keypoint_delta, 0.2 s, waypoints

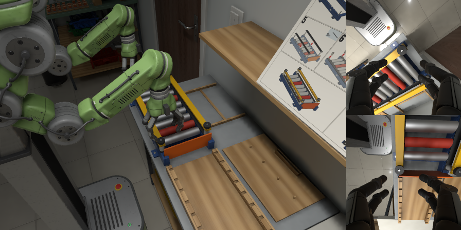R -57 631 603, 3 100 -6, 90 0 43, 70, tips 18 -43 147, 18 43 147, -18 42 146, -18 -43 146. L -197 630 978, 6 100 -2, 30 0 95, 69, tips 19 43 146, 18 -43 147, -18 -43 147, -18 42 146. Base. Camera 799, -3 68 73, 100 5 0

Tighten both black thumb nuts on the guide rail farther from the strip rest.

R508475505500499493502499509t500500500i500501500m500500500r500500500 L509475501496500507506499494t500500500i500500500m500500500r500500500 B500500500
